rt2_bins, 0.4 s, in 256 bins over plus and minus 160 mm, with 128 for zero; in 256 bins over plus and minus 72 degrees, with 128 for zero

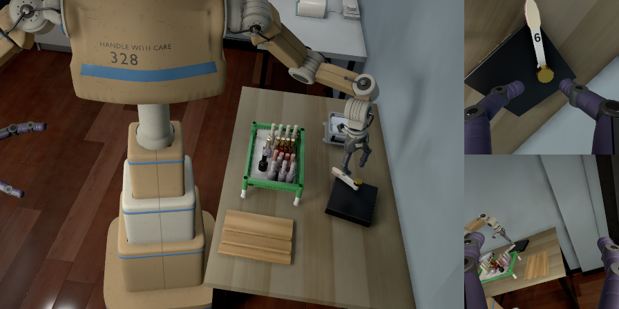R 427 -246 478, 23 97 -7, 87 -24 -43, 126, tips 0 -74 146, 0 74 147. L 165 654 123, 7 21 -98, -42 89 16, 40, tips 0 29 146, 0 -28 147. Base. Camera 1113 33 1123, -71 15 -69, 14 99 7

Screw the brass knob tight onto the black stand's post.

0 128 127 128 128 128 128 0 128 128 128 128 128 128 111 82 151 145 108 152 174 128 128 128 128 128 128 128 128 128
